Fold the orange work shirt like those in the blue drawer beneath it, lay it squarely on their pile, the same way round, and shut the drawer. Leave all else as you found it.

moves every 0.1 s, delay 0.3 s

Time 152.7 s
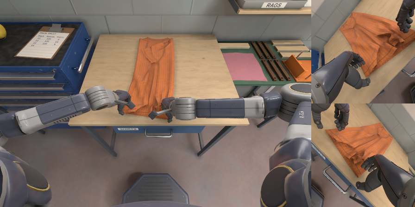C557 R517652328502600493474507596049t515515624i521579626m504579626r487580622l472582609e599581298 L465652338498600493474493404049t515485624i521421625m504421625r487421621l472419609e391586277 E500557

Le515539479
Le518538479
Le522535480
Le525533481
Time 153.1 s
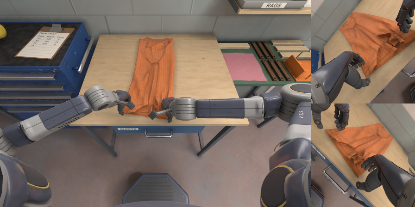C557 R517652328502600493474507596049t515515624i521579626m504579626r487580622l472582609e599581298 L465652338498600493474493404049t515485624i521421625m504421625r487421621l472419609e393596272 E500557

Le528531482
Le530529483
Le532526485
L501499499e533523487
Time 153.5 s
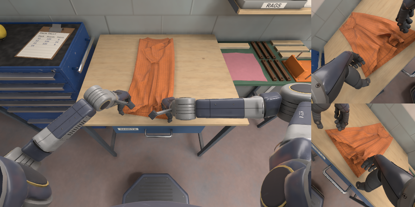C557 R517652328502600493474507596049t515515624i521579626m504579626r487580622l472582609e599581298 L465652338498600493474493404049t515485624i521421625m504421625r487421621l472419609e403612263 E500557

Le533520488
Le533516490
Le531513491
Le528510493
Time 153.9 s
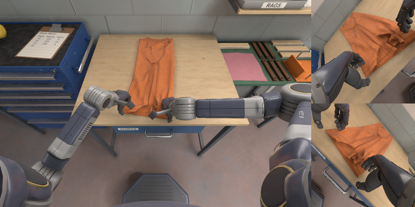C557 R517652328502600493474507596049t515515624i521579626m504579626r487580622l472582609e599581298 L465652338498600493474493404049t515485624i521421625m504421625r487421621l472419609e417624255 E500557

Le524508495
hold
L500500499
hold
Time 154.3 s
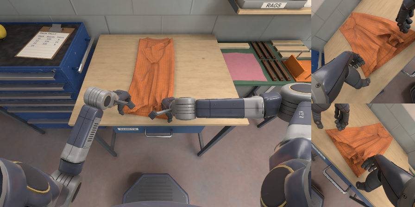C557 R517652328502600493474507596049t515515624i521579626m504579626r487580622l472582609e599581298 L465652338498600493474493404049t515485624i521421625m504421625r487421621l472419609e430630251 E500557

hold
hold
Re500506497 L500499499
Re503523487
Re503538477
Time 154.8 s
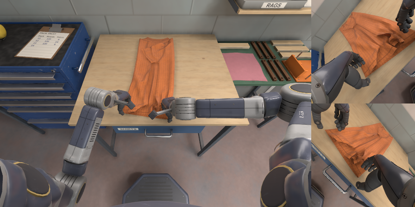C557 R517652328502600493474507596049t515515624i521579626m504579626r487580622l472582609e599581298 L465652338498600493474493404049t515485624i521421625m504421625r487421621l472419609e434631250 E500557

Re500541474
Re495540473
Re491539472
Re488537471
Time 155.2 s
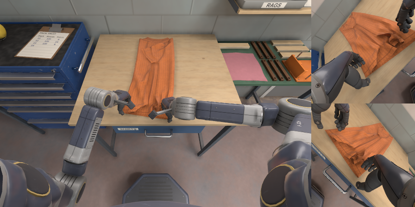C557 R517652328502600493475507596049t515515624i521579626m504579626r487580622l472582609e600590293 L465652338498600493474493404049t515485624i521421625m504421625r487421621l472419609e434631250 E500557

R500500500e484535471
Re481533471
Re478530471
Re475527472
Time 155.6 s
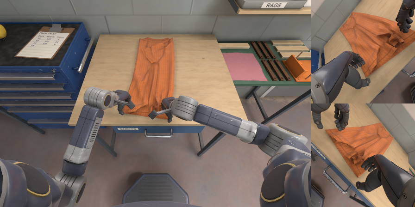C557 R517652328502600493474507596049t515515624i521579626m504579626r487580622l472582609e597607280 L465652338498600493474493404049t515485624i521421625m504421625r487421621l472419609e434631250 E500557

Re473525473
Re471522474
R499499499e470518475
Re470514478
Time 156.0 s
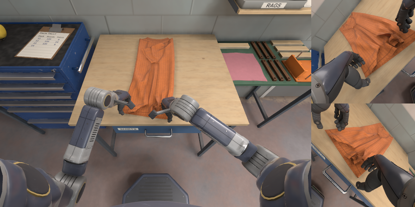C557 R517652329502600493474507596049t515515624i521579626m504579626r487580622l472582609e588621267 L465652338498600493474493404049t515485624i521421625m504421625r487421621l472419609e434631250 E500557

Re473511481
Re476508484
Re479506487
Re483504490
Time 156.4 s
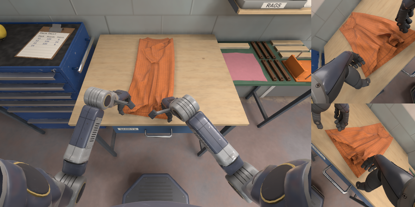C557 R517652329502600493474507596049t515515624i521579626m504579626r487580622l472582609e575629256 L465652338498600493474493404049t515485624i521421625m504421625r487421621l472419609e434631251 E500557

Re486503492
Re488502493
Re490501495
Re491501496
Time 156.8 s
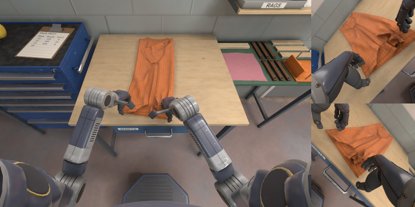C557 R517652329502600493474507596049t515515624i521579626m504579626r487580622l472582609e565632250 L465652338498600493474493404049t515485624i521421625m504421625r487421621l472419609e434631251 E500557

hold
hold
hold
R500504500 L500504499
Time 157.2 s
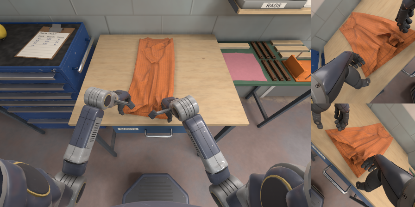C557 R517652329502600493474507596049t515515624i521579626m504579626r487580622l472582609e560633247 L465652338498600493474493404049t515485624i521421625m504421625r487421621l472419609e434631251 E500557

R500508501 L500508499
R500509500 L500510499
R500508499 L500509499
R500508499 L500508498
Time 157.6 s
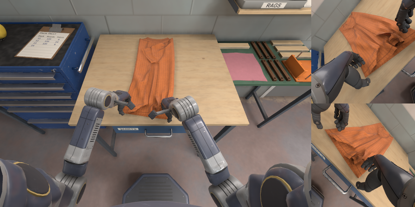C557 R516654329502600493474507596049t515515624i521579626m504579626r487580622l472582609e560633247 L465653338498600493474493404049t515485624i521421625m504421625r487421621l472419609e434631250 E500557

R500507499 L500507499
R500504499 L501505499
R500503499 L500503499
L500502499
